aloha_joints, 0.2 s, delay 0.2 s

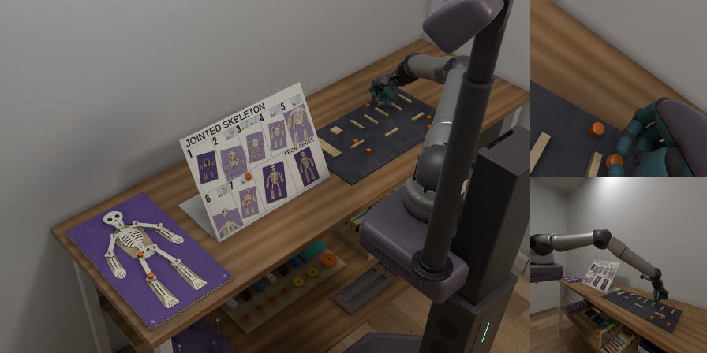R joints 59 83 36 44 -11 32 -47, 614 -464 23, -1 0 -100, 99 -11 -1, 3, tips 18 33 106, 19 58 108, 6 43 70, -10 40 62, -21 40 56. Torso joints 738. Base. Camera -560 1057 1364, 57 -49 -66, -65 -76 0
[1.037, 1.449, 0.625, 0.760, -0.199, 0.553, -0.820, 0.03, 0.018, 0.033, 0.106, 0.019, 0.058, 0.108, 0.006, 0.043, 0.070, -0.010, 0.040, 0.062, -0.021, 0.040, 0.056, 0.738, 0.000, 0.000, 0.000]

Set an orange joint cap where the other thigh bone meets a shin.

[1.143, 1.205, 0.646, 1.162, -0.193, 0.450, -0.806, 0.00, 0.018, 0.036, 0.104, 0.020, 0.054, 0.106, 0.006, 0.043, 0.065, -0.010, 0.040, 0.059, -0.021, 0.041, 0.052, 0.738, 0.000, 0.000, 0.000]
